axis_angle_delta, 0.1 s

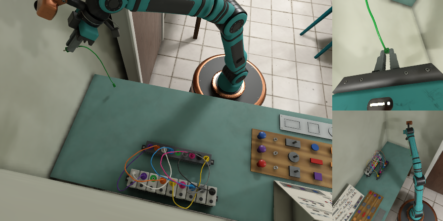R 840 -436 485, 59 -42 -69, 59 81 1, 12. Camera 1043 87 1002, -35 -23 -91, -59 81 2

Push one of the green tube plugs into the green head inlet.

position: -0.3 2.8 -5.0; rotation: 0.24 0.24 -0.94 19.1; gripper: 0.0
